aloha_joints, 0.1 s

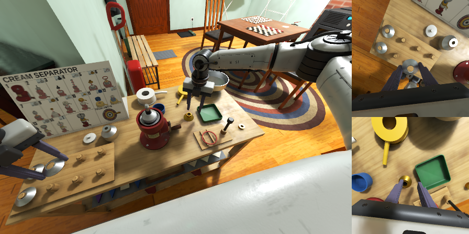R joints 95 37 -110 84 -84 74 -101, 527 -227 57, 0 0 -100, -56 -83 0, 50. L joints 112 76 -112 126 -87 87 -90, 350 329 135, 0 1 -100, 66 -75 -1, 57. Torso joints 268. Base. Head -15 52. Camera 143 -20 521, 60 -16 -78, -26 -96 0
[1.957, 1.334, -1.957, 2.199, -1.510, 1.516, -1.579, 0.45, 1.654, 0.654, -1.916, 1.458, -1.472, 1.286, -1.765, 0.39, 0.268, 0.000, 0.000, 0.000, -0.267, 0.901]

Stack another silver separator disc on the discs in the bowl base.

[1.972, 1.178, -1.892, 2.170, -1.417, 1.532, -1.461, 0.41, 1.655, 0.655, -1.915, 1.458, -1.471, 1.287, -1.766, 0.39, 0.268, 0.000, 0.000, 0.000, -0.267, 0.901]
